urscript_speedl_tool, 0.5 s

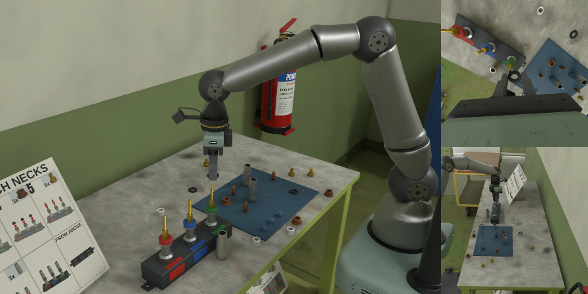R -7 504 939, 0 100 0, 1 0 100, 29. Base. Camera 1525, 1 42 91, 100 -2 0

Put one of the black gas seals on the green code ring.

speedl(in_tool([0.004, -0.016, 0.028, 0.00, 0.00, 0.00]), a=5)
rq_move(253)
set_base([0.000, 0.000, 0.000])
